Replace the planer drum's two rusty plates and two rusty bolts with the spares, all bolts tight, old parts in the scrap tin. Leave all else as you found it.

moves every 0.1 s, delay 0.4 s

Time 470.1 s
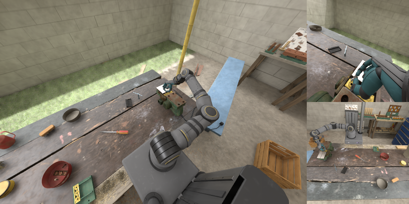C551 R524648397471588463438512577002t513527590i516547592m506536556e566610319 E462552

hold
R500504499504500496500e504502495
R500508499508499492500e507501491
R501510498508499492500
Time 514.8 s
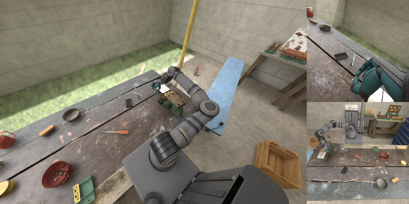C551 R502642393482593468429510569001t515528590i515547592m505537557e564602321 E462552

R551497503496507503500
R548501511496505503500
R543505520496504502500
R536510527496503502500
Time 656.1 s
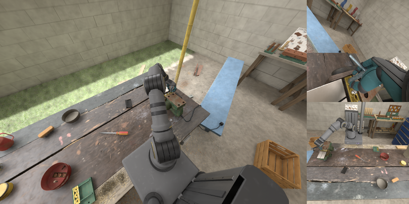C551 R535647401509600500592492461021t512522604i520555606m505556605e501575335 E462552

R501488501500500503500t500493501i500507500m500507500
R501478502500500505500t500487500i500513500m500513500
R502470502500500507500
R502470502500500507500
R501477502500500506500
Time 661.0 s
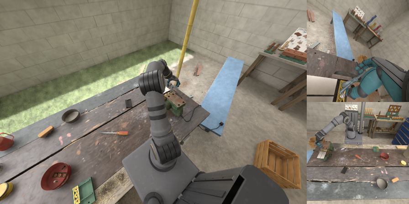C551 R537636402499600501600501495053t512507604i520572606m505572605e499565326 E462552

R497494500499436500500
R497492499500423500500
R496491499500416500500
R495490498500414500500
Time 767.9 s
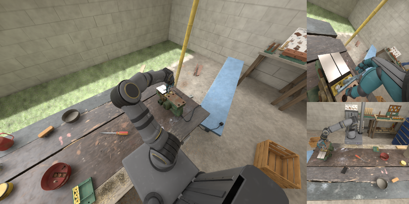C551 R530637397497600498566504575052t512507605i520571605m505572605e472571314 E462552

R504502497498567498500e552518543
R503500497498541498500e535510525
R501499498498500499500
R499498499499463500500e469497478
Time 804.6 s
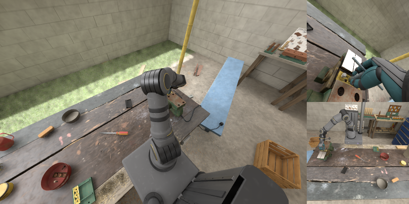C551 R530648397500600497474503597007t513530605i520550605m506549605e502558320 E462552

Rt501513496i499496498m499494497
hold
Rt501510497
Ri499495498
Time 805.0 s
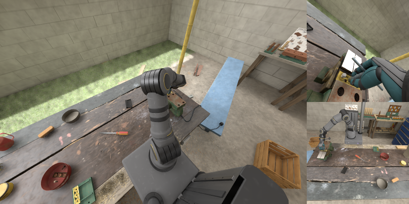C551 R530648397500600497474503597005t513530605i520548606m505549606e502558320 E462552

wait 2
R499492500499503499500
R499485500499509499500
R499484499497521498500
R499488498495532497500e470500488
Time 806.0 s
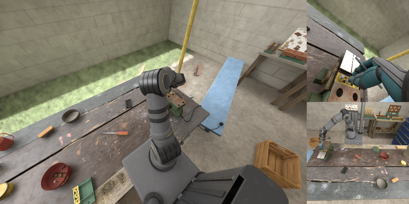C551 R530645397501600496481504598003t513532604i520548605m505548605e500557318 E462552

R498492500493552495500
R498493499493553497500
R499494498492553499500
R499495498492553501500
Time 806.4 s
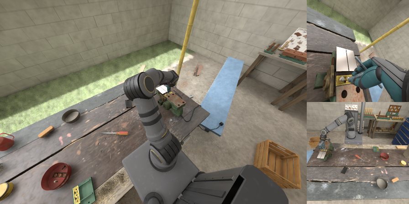C551 R529644395500599487526512596003t513532604i520548605m505548605e486562317 E462552

R500496497492551501500
R500496497492548502500e511529526
R501497497493541501500
R501498498495532501500
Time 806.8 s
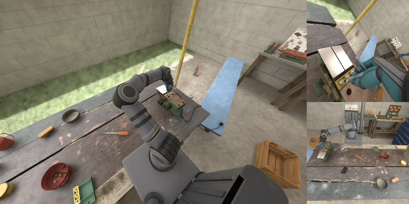C551 R529642395495598481572517568003t513532604i520548605m505548605e471578320 E462552

R501498499496521501500
hold
R500499500
hold
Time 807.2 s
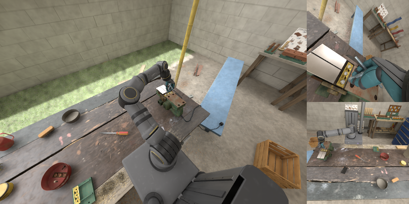C551 R528641394482596479595523523003t513532604i520548605m505548605e473587328 E462552

hold
hold
hold
hold
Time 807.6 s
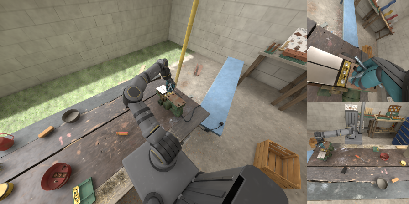C551 R528640394478595479597524504003t513532604i520548605m505548605e476589331 E462552

hold
R496503502498500497500
R493507504496499494500
R492511505495499494500
R494513505496499495500
R497512503
R498509501t500509497i498494498m500494497
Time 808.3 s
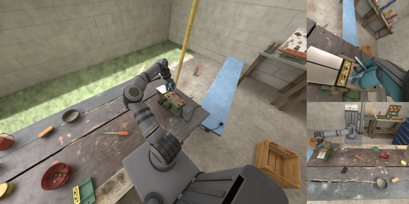C551 R528641394479595478597523504003t513532604i520548605m505548605e476590331 E462552

R498505499
R497503498
R497501498
R496501498500500499500
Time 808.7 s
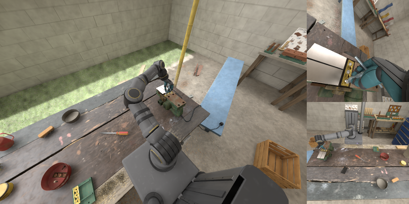C551 R526644395484595474598518504003t513532604i520548605m505548605e475593332 E462552

R495501497504500493500
R493501496508500487500
R492501495512500482500
R492501495514499479500e465524473
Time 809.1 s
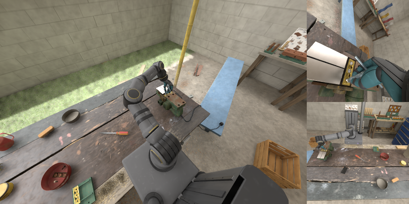C551 R525645395484595474598517504003t512532604i519548605m505548605e475594332 E462552

R493501496513499479500
R494502497512499482500
R497502499
R500502500504500496500
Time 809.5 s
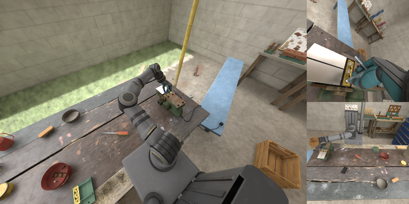C551 R524645394496598482600505505003t512532604i519548605m505548605e469596328 E462552

R502502500502500501500
R503502498503500503500
R503502497505500504500
R502503496505500504500
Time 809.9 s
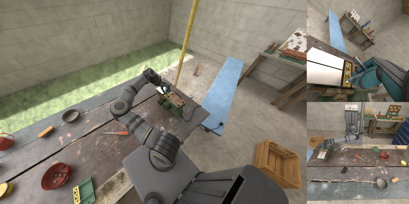C551 R523645393513599493599487505003t512532604i519548605m505548605e461603320 E462552

R501503499502500502500
R499503501498500499500
hold
R499503502
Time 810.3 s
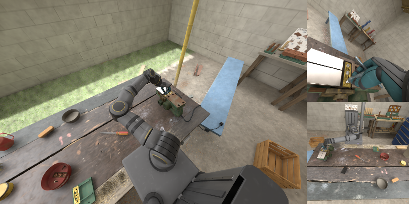C551 R524645393511599497599489505003t512532604i519548605m505548605e460602319 E462552

hold
R500503502499500500500
R500503501
hold
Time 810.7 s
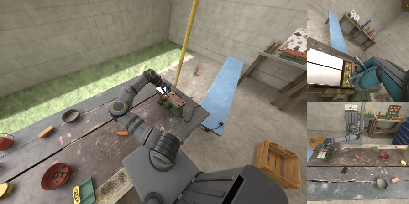C551 R524645393511599497599489505003t512532604i519548605m505548605e460602319 E462552

R500502501
R501498501498500502500
R503493502496500505500
R506490503493500509500
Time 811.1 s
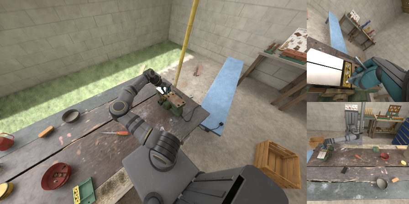C551 R524645393512599496599488505003t512532604i519548605m505548605e460602319 E462552

R508487504490500513500
R510487504488500516500
R511488504487500517500
R510489504488501516500
R508491503490500513500
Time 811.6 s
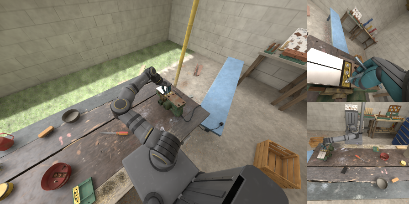C551 R524644393507599491600494505003t512532604i519548605m505548605e462600321 E462552

R506493502493500509500t500508498
hold
hold
hold
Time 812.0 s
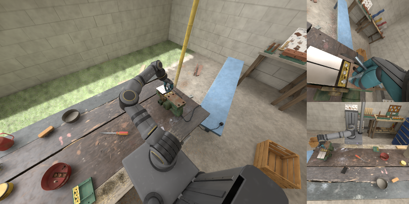C551 R527640394490597478599511504003t512532604i519548605m505548605e471593328 E462552

hold
hold
hold
hold
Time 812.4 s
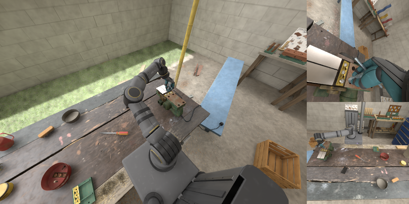C551 R528639394485595474598517504004t512532605i519548605m505548605e476591332 E462552

R500501501499504500500
R500503501498509500500
R499504502497514499500
R499506502496518499500
R499506502495520499500
R499507502495521499500t502509497
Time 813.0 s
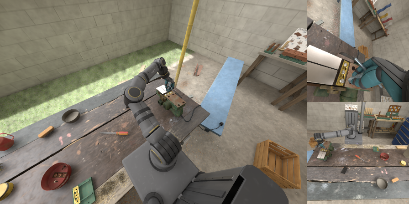C551 R527639394484595474598517502004t512532605i519548605m505548605e476591332 E462552

R500506501495520499500
R500506501496518499500
R500507501497514499500
R500509501498509499500e510513507
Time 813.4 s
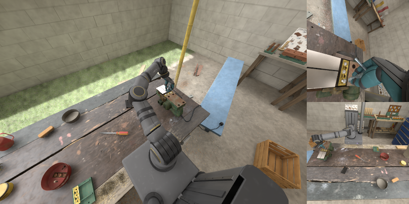C551 R527641395480594473597516484004t512532605i519547605m505548605e480593335 E462552

R499509500e505510505
R499508500499503500500
R498505499
R498502499
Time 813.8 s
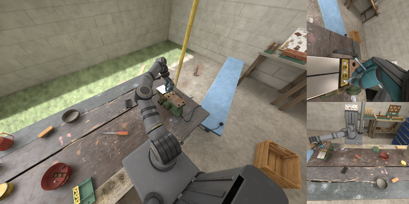C551 R527643395476593473593514466003t512532605i519548605m505548605e487596340 E462552

R497501498
R496501497501500499500
R494501497504499494500
R493500496509499487500
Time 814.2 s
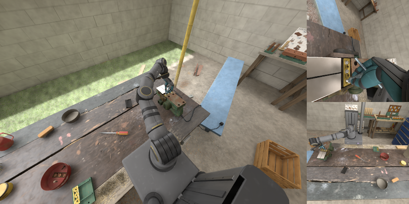C551 R526645395476593473592513463003t512532605i519548605m505548605e488598341 E462552

R492499496512500482500
R492499495514500479500
R493500496513500479500
R494501497512500482500
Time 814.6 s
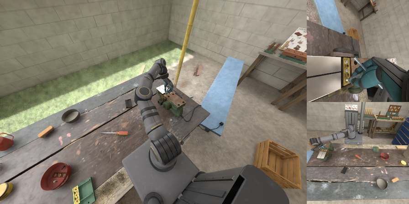C551 R525645394478594474592511463004t513532605i519548605m505548605e486598340 E462552

hold
R499502500503500495500
hold
hold
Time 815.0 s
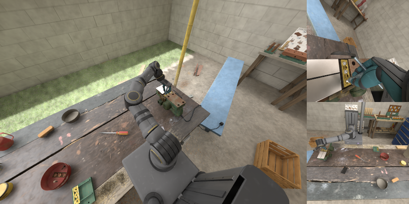C551 R524645394498599488593497464003t513532605i519548605m505548605e475600333 E462552

hold
R501503501500500501500
hold
Rt500509497
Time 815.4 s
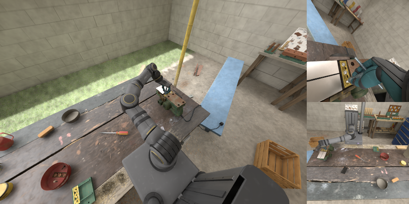C551 R524645393505600492593493463003t513532605i519548605m505548605e470601330 E462552

R500502500
R501498500498500502500
R503493501496500505500
R506489501493500510500
R509487501491500514500e526489518
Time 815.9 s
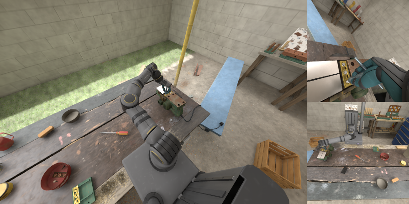C551 R524645394504600492593493463003t512532605i519548605m505548605e471601331 E462552

R510487501489500517500e532487519
R511488502489500518500e536489519
R509490502490500517500
R508492501492500514500
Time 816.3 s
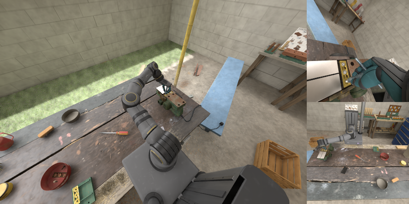C551 R524643393500599489593496463004t512532604i519548605m505548605e473600332 E462552

hold
R503496500497500505500
R501498500
hold
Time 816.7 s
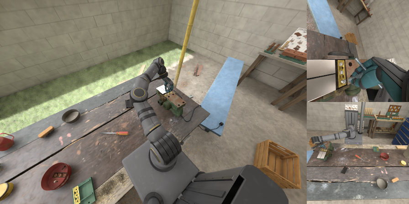C551 R527640394483596478593508463003t512532604i519548605m505548605e482597337 E462552

hold
hold
hold
hold
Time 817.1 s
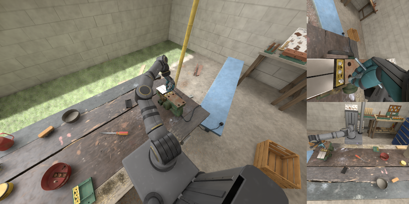C551 R528639393476593473592513463003t512532604i519548605m505548605e487596340 E462552

hold
R500500500501496500500
R499501501502492501500
R498502501504486502500
R498504502505482503500
R498504502505479503500
R498504502505478503500
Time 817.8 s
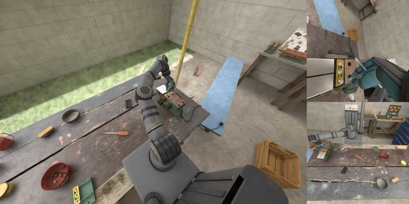C551 R528639393476593473592513464003t512532604i519548605m505548605e488596340 E462552

R498504502505478503500
R497505502506478503500
R498504502506480503500
R498504502505482503500
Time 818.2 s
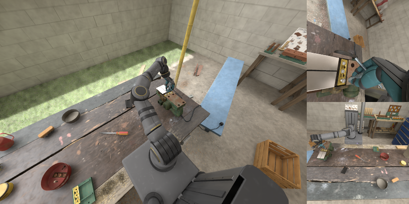C551 R527640394478594473597518482003t512532604i519548605m505548605e483594337 E462552

R499506501504486502500e490497492
R499509501502490502500
R499509501
R500507500
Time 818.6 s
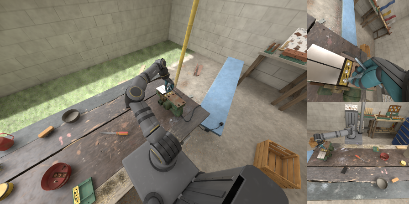C551 R527642395481595474598521505003t512532604i519548605m505548605e477591333 E462552

R499505499
R498503499
R496501498
R496500498501500499500
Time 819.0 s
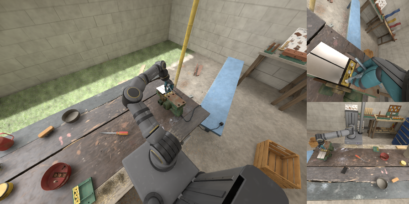C551 R526644395481595474596523516003t512532604i519548605m505548605e475590331 E462552

R494499497505500493500
R493499496509500487500
R492500495512500482500
R492500495513500479500
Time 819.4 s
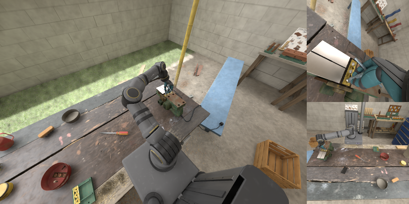C551 R526645395481595474596523516003t512532604i519548605m505548605e474591330 E462552

R493500496513500479500
R494500497512500482500
R497500498
R499500500503500495500e493511494
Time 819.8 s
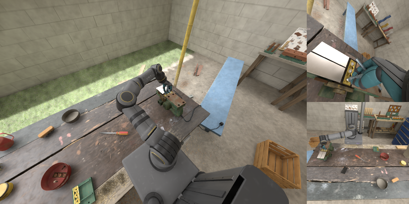C551 R524645394493598482598510518004t512532604i519548605m505548605e468592326 E462552

R501500500500500499500
R501500501
hold
hold
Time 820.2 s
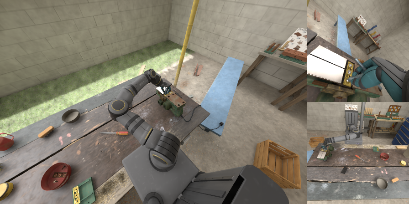C551 R523646393510599494598491518004t512532604i519548605m505548605e460598318 E462552

Rt501507498i500496499m500495498
Rt500502499i500499499m500498499
Rt500499500i500501500m500501500
Rt500499500m500502500
Rt500498500i499502500m500503500
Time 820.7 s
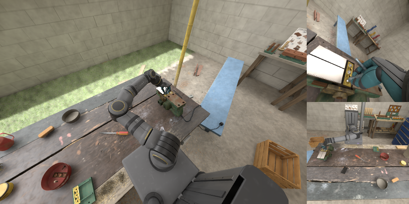C551 R524646393511599493598491518004t512532604i519548605m505548605e460600318 E462552

Rt500497500i500503500m500503500
Rt500494500i500506500m500506500
Rt501491500i500510500m500508500
Ri500507500
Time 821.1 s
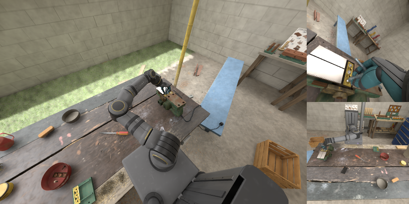C551 R524646393511599493598491518006t512530605i519549605m505549605e460600318 E462552

hold
Ri501501500
hold
R500498500500500501500t500498500i501502500m500501500
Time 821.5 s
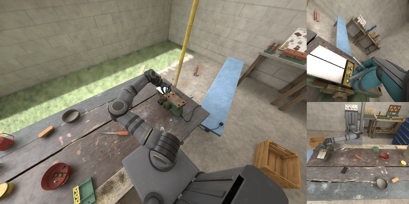C551 R524646393511599493598491518017t512525605i519554605m505555605e460600318 E462552

R501488500502500504500t500492500i500507500m500507500
R502477501504500506500t500487500i500513500m500512500
R503469501506499508500t500488500m500512500
R503469502506499508500
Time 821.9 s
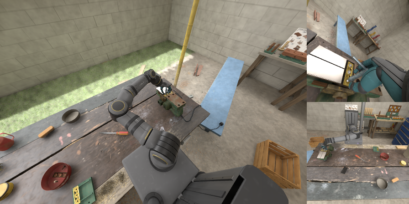C551 R524646393511599493598491518025t513520605i520558605m505559605e460600318 E462552

R502477501i500503500
R502487501502500504500
R501494500501500502500
hold
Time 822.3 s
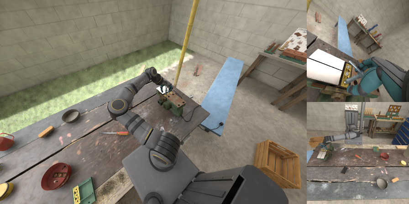C551 R524641394506600496598495518046t512510605i520569605m505569606e460596318 E462552

R500499500
hold
hold
hold
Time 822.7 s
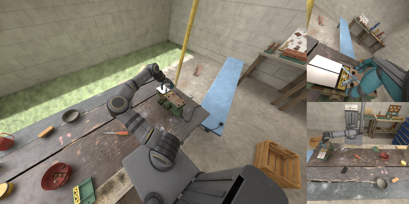C551 R524635394500600500598500518052t512507605i520572605m505572605e462591317 E462552

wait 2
R499499502500478500500
R497498504500455500500e502462476
R497495503500435500500e517434468
R498493500500426499500e543413466
R500492498500424499500e576402469
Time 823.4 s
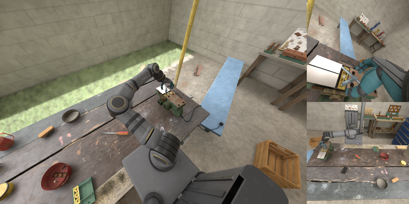C551 R524635394500600500598500518052t512507605i520572605m505572605e462591317 E462552

R500493497500423499500e604408474
R500491497501422500500e611430483
R500487498502421500500e594459495
R500484499503421500500e565485510
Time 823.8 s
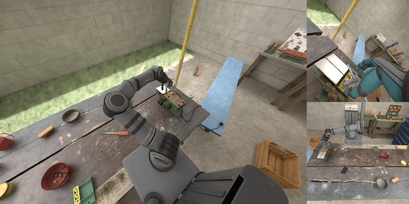C551 R523634395499600499575501566052t512507605i520572605m505572605e465575310 E462552

R501485500504421500500e541504528
R501490500503421501500e527518543
R502496500502424502500
R502503499500443502500
